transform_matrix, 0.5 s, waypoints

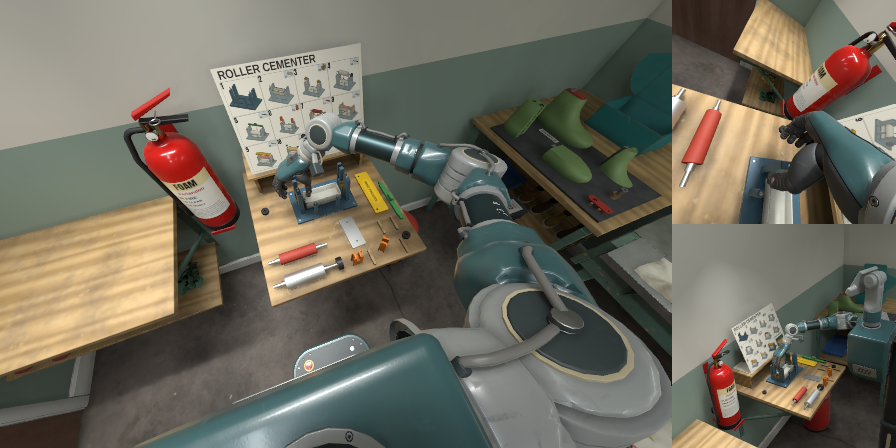R 559 -47 153, -7 -2 -100, 31 95 -4, 56, tips 15 11 125, 21 82 125, 4 83 126, -13 83 122, -27 84 109. Base. Head -19 59. Camera 118 -26 690, 48 -16 -86, -32 -95 0
matrix: -0.950 0.306 -0.069 0.559 0.308 0.951 -0.020 -0.047 0.060 -0.040 -0.997 0.153; gripper: 0.056; thumb: 0.015 0.011 0.125; index: 0.021 0.082 0.125; middle: 0.004 0.083 0.126; ring: -0.013 0.083 0.122; little: -0.027 0.084 0.109
base: 0.000 0.000 0.000
head: -0.328 1.033

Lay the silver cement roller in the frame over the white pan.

matrix: -0.627 0.779 -0.036 0.455 0.779 0.627 0.011 -0.030 0.031 -0.021 -0.999 0.135
